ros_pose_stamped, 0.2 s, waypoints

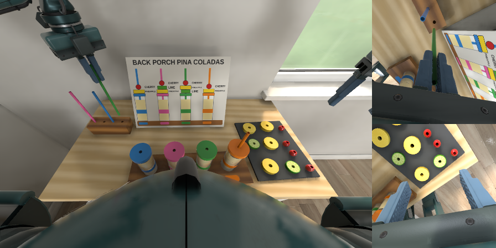R 337 -412 270, -1 0 -100, -43 -90 0, 72. L 465 276 269, 0 0 -100, 77 -64 0, 7. Base. Head 0 50. Camera 106 0 471, 64 0 -77, 0 -100 0
right_pose: {position: {x: 0.3374, y: -0.4124, z: 0.2701}, orientation: {x: 0.976, y: -0.219, z: -0.003, w: 0.000}}
right_gripper: {position: 0.0717}
left_pose: {position: {x: 0.4651, y: 0.2763, z: 0.2690}, orientation: {x: -0.904, y: -0.427, z: 0.001, w: 0.002}}
left_gripper: {position: 0.0068}
base: {forward: 0.0000, left: 0.0000, turn_left: 0.000}
head: {pan: 0.002, tilt: 0.872}

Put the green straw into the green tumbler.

right_pose: {position: {x: 0.3374, y: -0.4125, z: 0.2701}, orientation: {x: 0.976, y: -0.219, z: -0.002, w: 0.000}}
left_pose: {position: {x: 0.4482, y: 0.2449, z: 0.3100}, orientation: {x: -0.921, y: -0.389, z: 0.001, w: 0.002}}
left_gripper: {position: 0.0000}
base: {forward: -0.0001, left: 0.0000, turn_left: 0.000}
